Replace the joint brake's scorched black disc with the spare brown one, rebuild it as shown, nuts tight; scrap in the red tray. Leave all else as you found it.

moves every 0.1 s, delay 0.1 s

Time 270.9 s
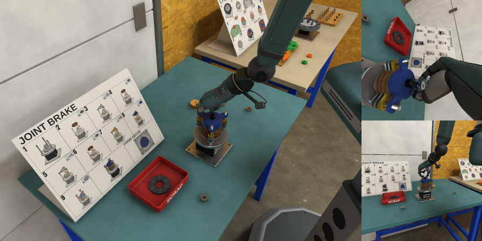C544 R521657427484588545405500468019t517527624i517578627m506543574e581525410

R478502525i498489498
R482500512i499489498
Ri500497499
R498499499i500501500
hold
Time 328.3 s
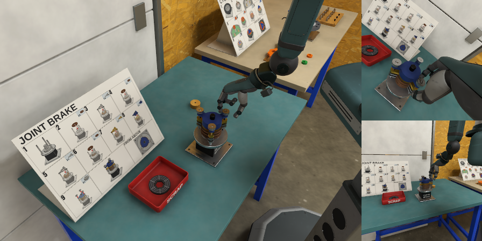C544 R542658427492599487416500554018t516526624i516574626m506543574e588519416

R485499520i499491498
R476500507500500500500i499498500
R474501488500495500500
R479500473500492500500
R491499469500492501500t508504501
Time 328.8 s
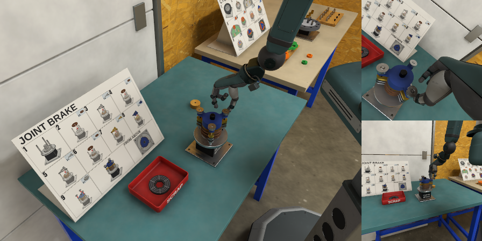C544 R534658429492599486415501552019t503522623i515568625m506543574e587521417

R503500472500495501500t514509501
R515501483t513513500
R525500494t504503500
R527499512500505500500t500499500
R522500527500509500500
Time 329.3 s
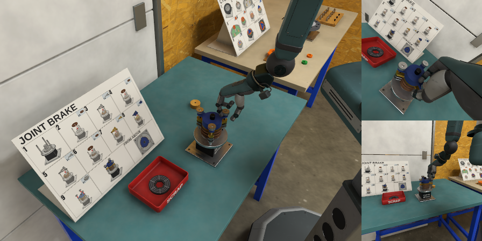C544 R540657421492599486412499548014t517527625i517569626m506543574e587519413

R510501533500509499500i499499500
R501501532499507499500i498489498
R487499521500503500500i499490498
R476500506501499500500i499498499
R473501488501495500500
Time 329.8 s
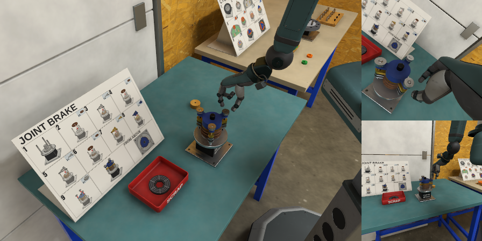C544 R537658432491599487417500555014t515526624i515566625m506543574e588521418

R479500473500492500500
R492499469500493500500
R502500472500495501500t515509501
R514501483t513512499
R525500495500500500500t504503500
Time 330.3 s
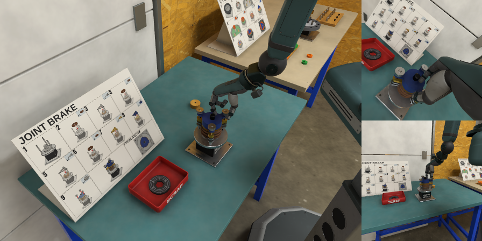C544 R535658420493599486411500546014t515527624i515568625m506543574e586520412

R528500513500505500500t500499500
R522500527500509500500
R510501532500509499500i499498500
R503501531499507499500i498488499
R497499518i499491499
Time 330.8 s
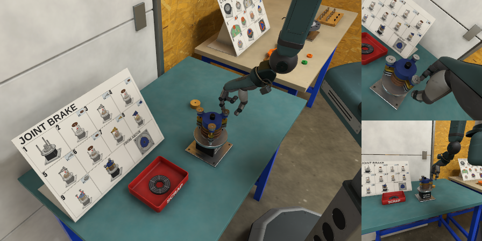C544 R542658430491599486417500555015t515526624i516569626m506543574e588520418

R496500506i499498499
R498500501i500501500
hold
hold
hold
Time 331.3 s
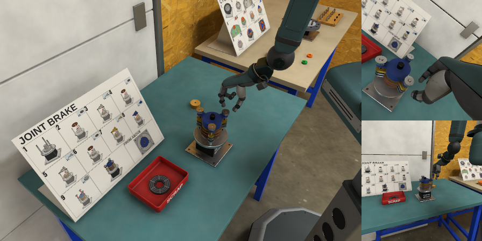C544 R541658432491599487417500556015t515526624i515568625m506543574e588520418

R488500502500499500500
R478500501500498500500
R475500487500494500500
R479500471500492500500
R491500468500492501500
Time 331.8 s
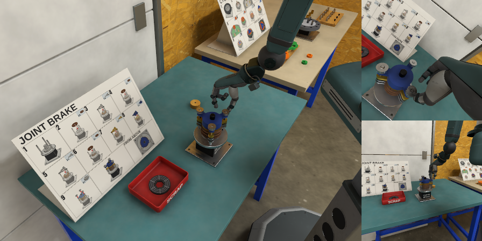C544 R533658427493599486414501550019t498521622i515568625m506543574e586521415

R504500472500495501500t516506502
R514500482t515513500
R524500494t505504500
R527500513500505500500t501500500
R522500528500509500500t499498500
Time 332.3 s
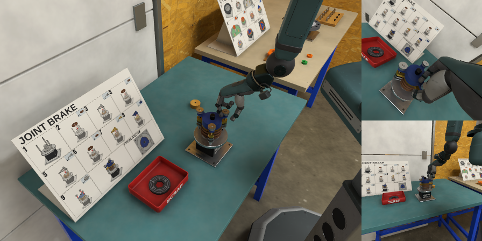C544 R540657421492599487412499548014t516527624i518569626m506543574e587520413

R510501533500509499500i499499500
R501501534499507499500i496492498
R488499523i499489498
R477499507500500500500i499497499
R473501487501495500500i499500500
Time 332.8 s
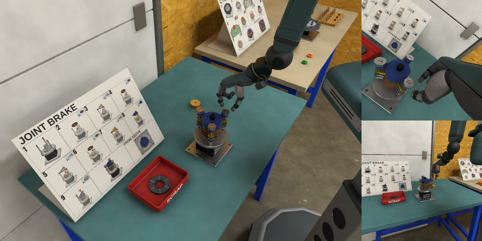C544 R537658432491599487417500555014t515526624i516566625m506543574e587521418

R478500473500492500500
R491499470500492501500t509504501
R503500472500495501500t516507502
R514501481t515513500
R525501494t505504499
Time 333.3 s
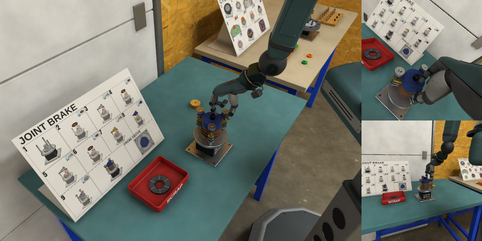C544 R535658419493599486411500546014t514526624i515568625m506543574e586520412

R528500513500505500500t501500500
R522500528500509500500
R510501533500509499500i499500500
R503500537499508499500t499499500i495497499
R502499526i497489498
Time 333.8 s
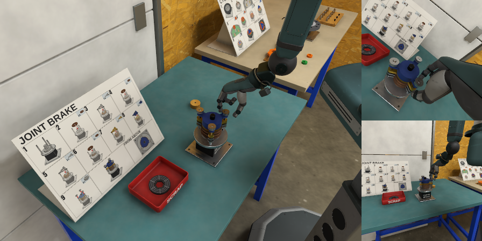C544 R541658429492599487416500555016t515526624i516570626m506543574e588520417

Ri499496499
R497500499501500500500i499499500
Ri500501500
R500500502
R490500502
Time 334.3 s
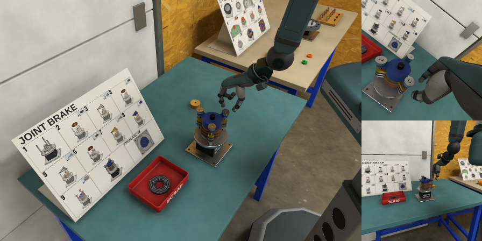C544 R541658432491599487417500556015t515526624i515568625m506543574e588520418

R479500500500499500500
R475500487500495500500
R479500473500492500500
R491500468500492500500t508504500
R504500472500495501500t516506502
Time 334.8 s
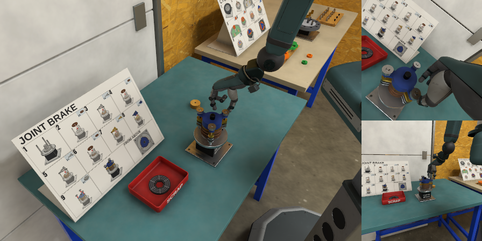C544 R533658424493599486412501548023t499517623i515568625m506543574e585521413

R514499482500498501500t516512501
R524500494500501500500t507504500
R527500513499505500500t503500500
R522500528500509500500t500498500
R510501533500509499500i497499500
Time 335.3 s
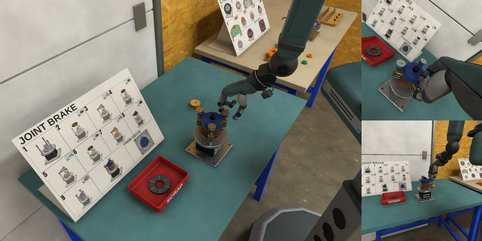C544 R540658422491599487414499550016t516527624i521571626m506543574e587520414

R501501537500507499500
R490500526i497489499
R478499508500500500500i499497499
R473500485500495500500i500499500
R478500473500492500500
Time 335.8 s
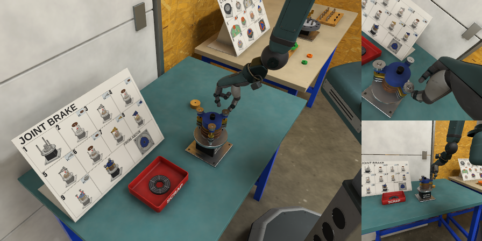C544 R534658430492599487415501553017t506523624i515567625m506543574e587521417

R492499470500492501500t508503500i500501500
R504500472500495501500t518505502
R513500480t524510502
R524501494t509505500
R528500514499505500500t501500500
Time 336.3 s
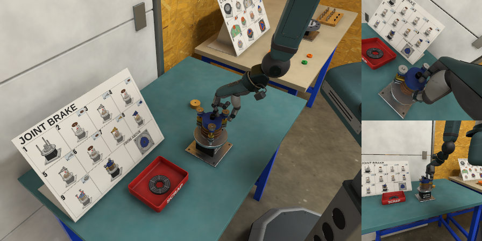C544 R538658419493599486411500546013t518527624i515568625m506543574e586520412

R523500529500509500500
R509500533500509500500i499500500
R501500536499507499500t499499500i495498499
R498500520499503499500i497490498
R492499496500498500500i498496499
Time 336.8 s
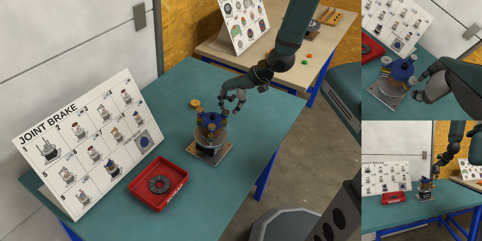C544 R541658431491599486417500555015t516526624i516568625m506543574e588520418

R489500484501496500500i499499500
R492500489500497500500
R498500495
hold
R499500498
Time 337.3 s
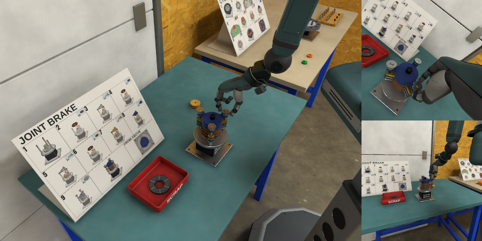C544 R538658426492599486414500552015t516526624i515568625m506543574e587521415

R499500500
hold
hold
R501499500
R500499501
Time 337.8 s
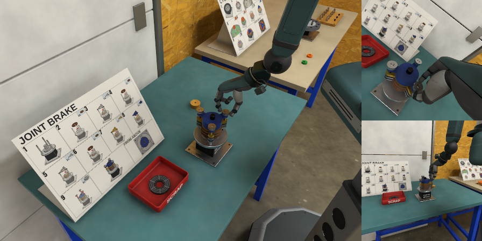C544 R537658426492599486414500552015t516526624i515568625m506543574e587520415

hold
hold
hold
R501494500
R501487500500499500500
R500485500
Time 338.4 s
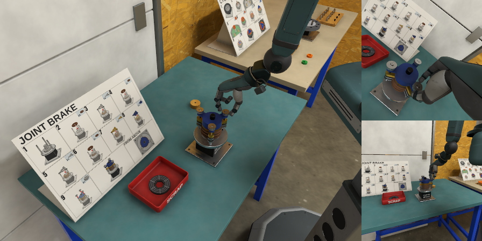C544 R537656426492599486414500552015t516526624i515568625m506543574e589518414

R500489499
R500494500500500500500
hold
R500499500
hold
